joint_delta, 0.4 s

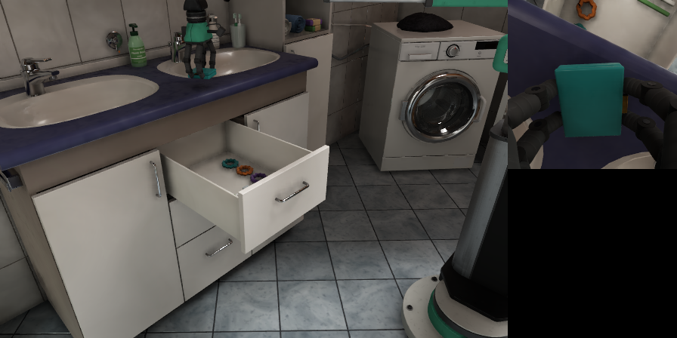R joints 61 225 261 0 -90 -87, 511 -848 364, 0 1 -100, 90 44 0, 55, tips 18 -37 146, 18 34 146, -18 35 146, -18 -36 146. Torso joints 870. Camera 1246 145 688, -60 -63 -49, -71 70 -3

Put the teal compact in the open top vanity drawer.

R479489488501500596485t500509499i500486497m500486497r500515497
